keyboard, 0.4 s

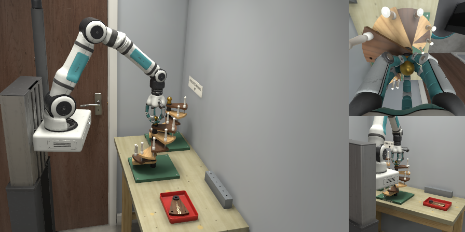R -51 732 1701, 0 100 0, -80 0 61, 16, tips 0 -15 145, 15 -4 146, 10 14 146, -9 14 146, -15 -4 146. Base. Camera 1017, 3 38 92, 100 -7 0

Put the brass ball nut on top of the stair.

> e45 z8
